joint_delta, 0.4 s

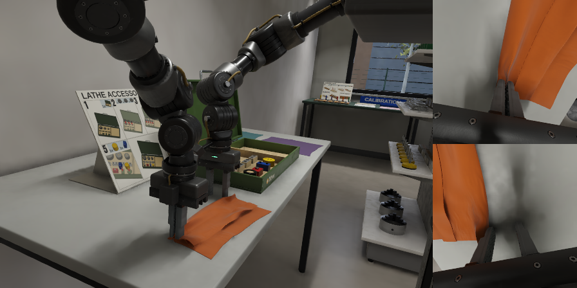R joints 63 10 -114 76 -57 -17 65, 433 -109 15, -4 0 -100, 100 2 -4, 36. L joints 64 15 -119 88 -53 -24 72, 400 138 15, 0 0 -100, -100 -2 0, 3. Torso joints 946. Base. Camera 67 647 348, 44 -87 -23, -88 -46 7

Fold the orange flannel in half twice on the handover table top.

R495507502529495481518500 L498499498494502501497497 B500500500
